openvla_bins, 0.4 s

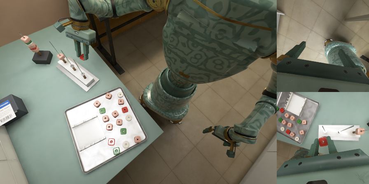R -254 -166 591, -21 73 65, -91 -38 14, 28. L 423 253 719, -5 41 91, -84 -51 19, 110. Base. Camera 1413, 5 -41 -91

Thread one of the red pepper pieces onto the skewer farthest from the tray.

73 86 109 126 143 162 53 128 128 128 128 128 128 255 128 128 128
